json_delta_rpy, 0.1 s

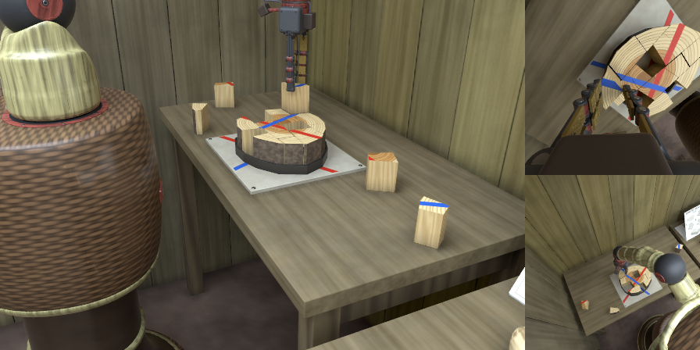R 540 265 163, 0 -1 -100, -53 -85 1, 39. Base. Camera 258 -904 497, 15 88 -44, 98 -17 -1

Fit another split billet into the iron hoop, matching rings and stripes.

{"arm": {"position": {"x": -0.3, "y": -0.4, "z": -9.3}, "grip": 0.26}}
